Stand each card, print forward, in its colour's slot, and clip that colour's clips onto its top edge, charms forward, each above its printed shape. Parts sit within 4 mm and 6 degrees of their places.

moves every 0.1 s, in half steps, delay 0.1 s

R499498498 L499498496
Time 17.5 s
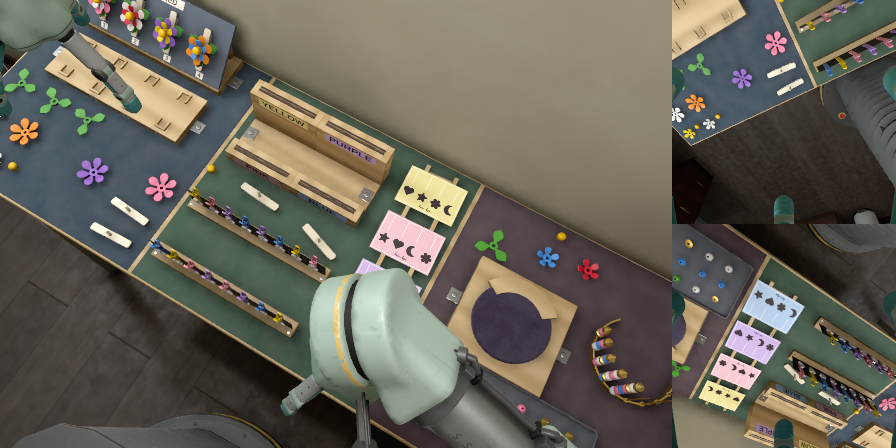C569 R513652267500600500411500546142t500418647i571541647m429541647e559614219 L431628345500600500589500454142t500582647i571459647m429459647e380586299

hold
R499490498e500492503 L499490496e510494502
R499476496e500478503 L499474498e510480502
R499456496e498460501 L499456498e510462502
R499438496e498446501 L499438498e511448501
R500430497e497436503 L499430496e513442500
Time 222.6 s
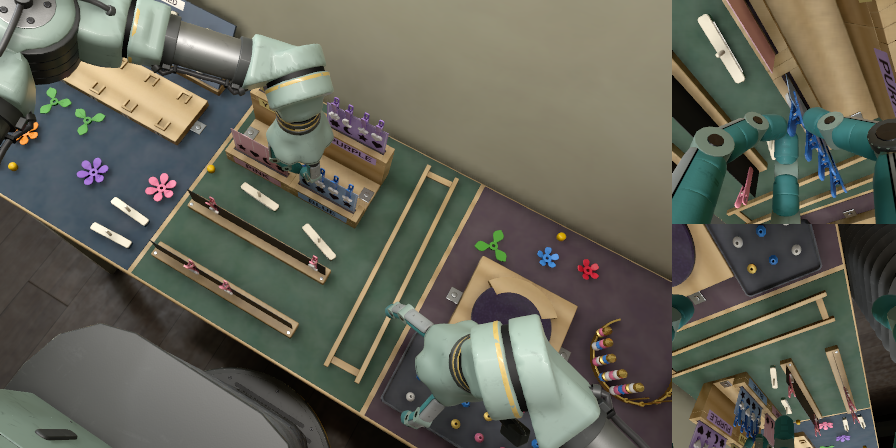C569 R539671271489598514402491485135t500424646i565537647m435538646e588621208 L496691348501600499550500587009t500524645i508498646m494499646e429607343

Lt500506500i510494500m490495499
L493498495t500517501i520486501m475485499
L492498491t500517501i518487501m477485500
L491498489t500508501i511491501m486490501
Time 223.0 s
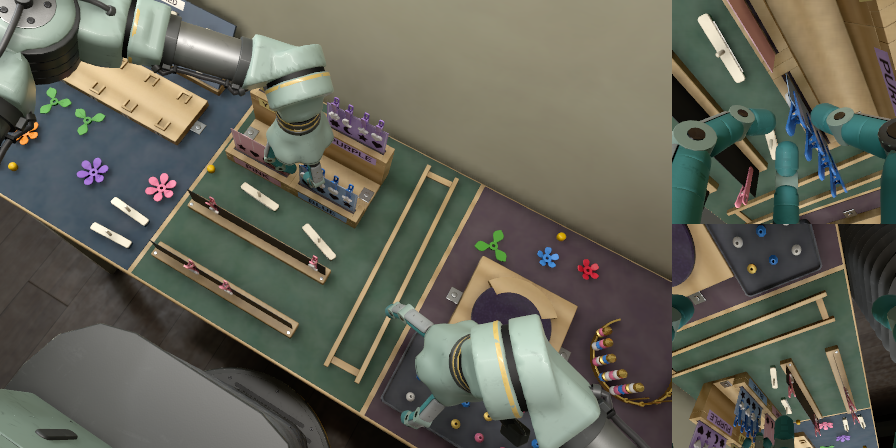C569 R539671271489598514402491485135t500424646i565537647m435538646e588621208 L496691347501600499550500587036t500534646i520491646m481491645e429607343

L491498489t500499501m496496501
Lt500494501
L493496495t500493500
L496494498i501499500
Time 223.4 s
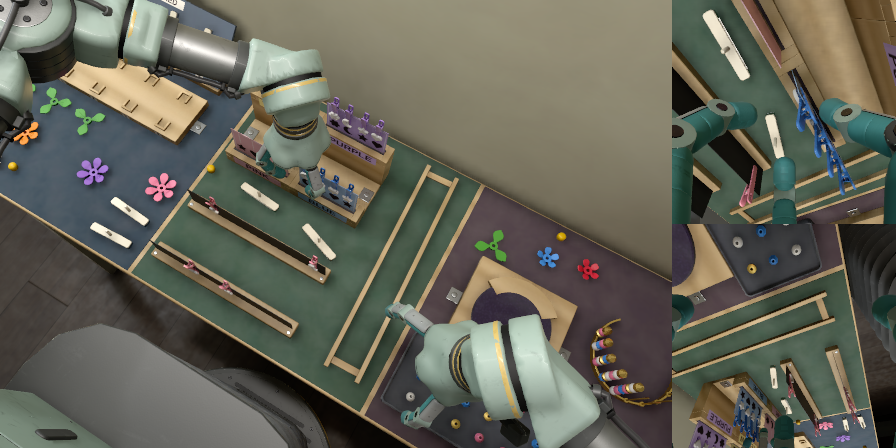C569 R539671271489598514402491485135t500424646i565537647m435538646e588621208 L495691346501600500550500587050t500536647i527485646m472484646e428606343

L497488500t500497500
L495470494
L486454483
L464460449e474460503
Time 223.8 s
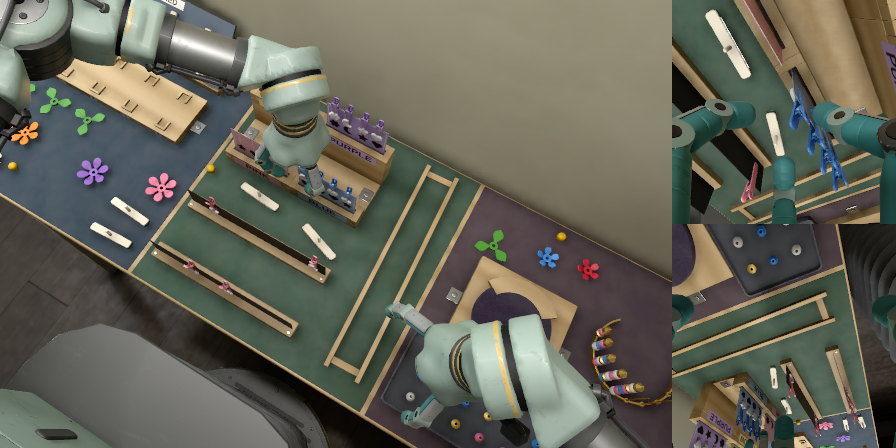C569 R539671271489598514402491485135t500424646i565537647m435538646e588621208 L495688346501600499550500587048t500532647i528484646m472484646e428605343

L441478414e459472507
L424498387
L417506379
L418508376
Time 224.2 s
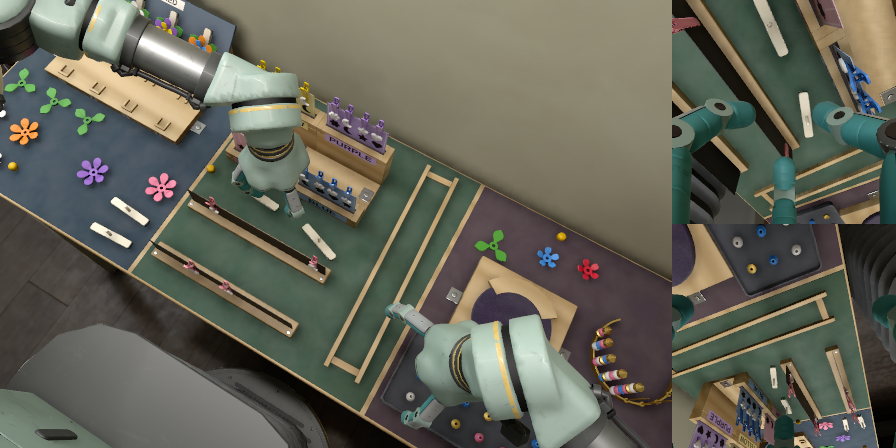C569 R539671271489598514402491485135t500424646i565537647m435538646e588621208 L486685332501600500550500587048t500532647i528484646m472484646e422600344

L418508376
L418508376
L419512381500500503500
L428534396
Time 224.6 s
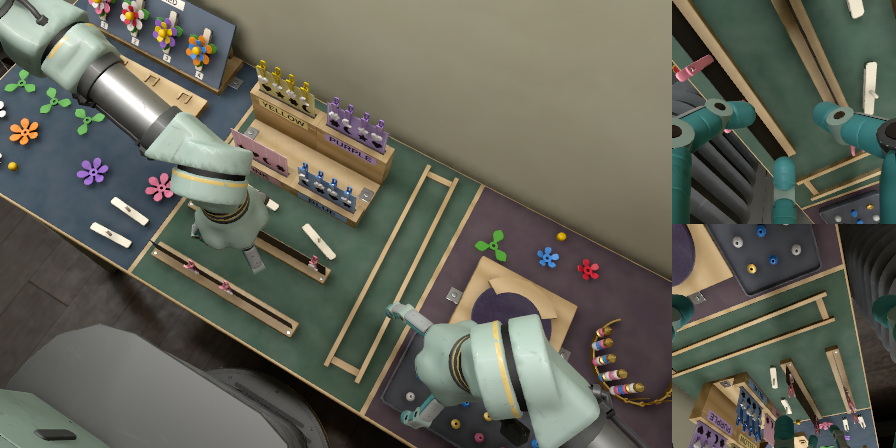C569 R539671271489598514402491485135t500424646i565537647m435538646e588621208 L473687312501600500550499587048t500532647i528484646m472484646e416601345

L445554419e521550501
L465566451e518556501
L483560475e513548503
L494540492e506532501
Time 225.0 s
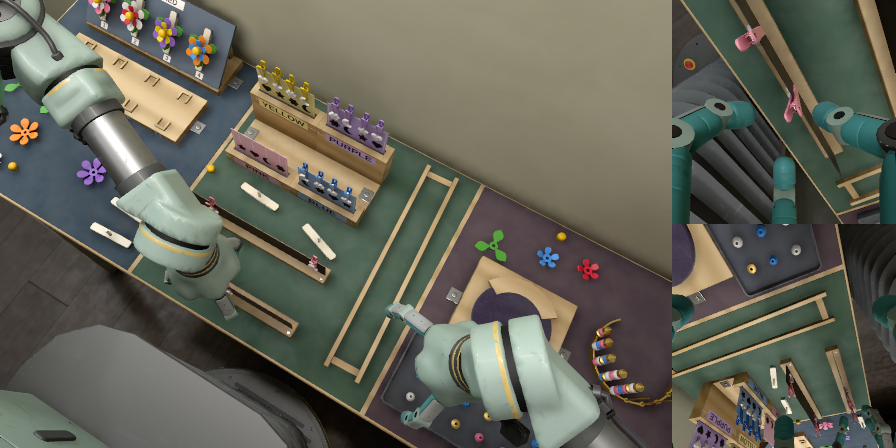C569 R539671271489598514402491485135t500424646i565537647m435538646e588621208 L465695300500600500550500587048t500532647i528484646m472484646e419608345

Le503514500
hold
hold
hold
hold
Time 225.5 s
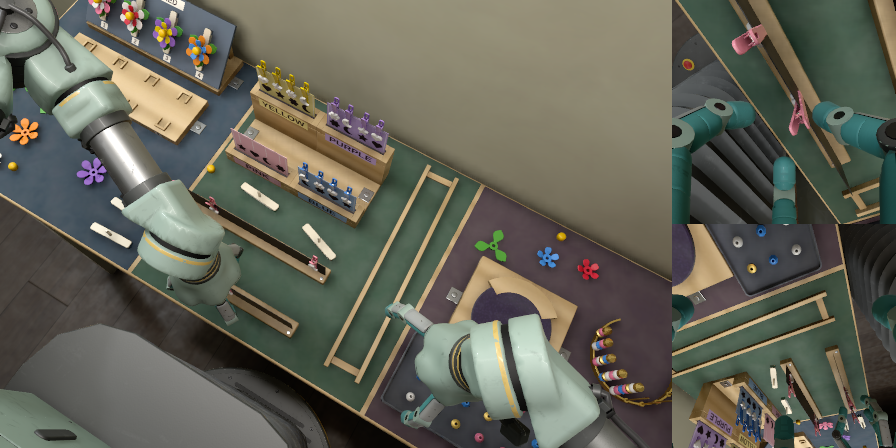C569 R539671271489598514402491485135t500424646i565537647m435538646e588621208 L464699299500600500550500587048t500532647i528484646m472484646e420611345

L497498500t500495500i496502500m504502500
hold
Lt500495500m504502500
Lt500495500i496502500m504502500
Lt500495500i496502500m504502500
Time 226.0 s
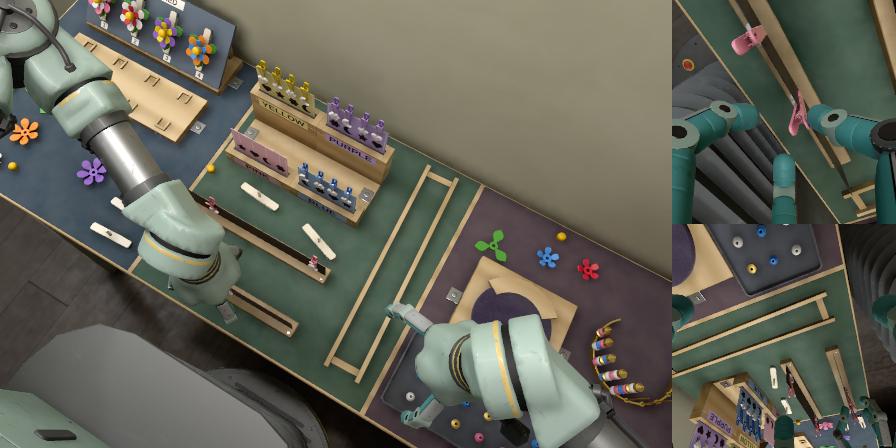C569 R539671271489598514402491485135t500424646i565537647m435538646e588621208 L464699299500600500550500587039t500527647i524486646m475486646e420611345

Lt500499500m504502500
Li496502500m504502500
Lt500501499i496502500m504502500
Li496502500m504502500
